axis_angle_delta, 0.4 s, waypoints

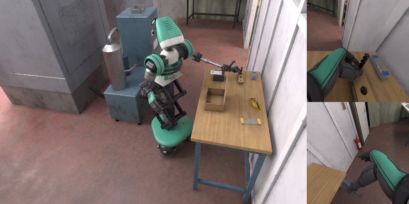R 363 -437 257, 66 44 -61, 58 -82 3, 96, tips 15 -12 123, 21 106 124, 4 106 125, -13 107 122, -28 104 102. L 436 658 58, 72 40 -57, 49 -87 0, 2, tips 15 -34 124, 16 -60 125, 7 -44 69, -10 -40 60, -21 -40 55. Base. Camera 1299 -1267 1302, -61 48 -63, 68 73 -9

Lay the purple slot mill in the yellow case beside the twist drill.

right position: 0.0 0.0 0.0
left position: 0.0 0.0 1.3; gripper: 0.0; thumb: 0.2 -1.6 -0.6; index: 0.2 1.4 -0.5; middle: 0.0 0.0 -0.3; ring: 0.0 -0.1 -0.3; little: 0.0 -0.1 -0.3
base: 0.0 0.0 0.0
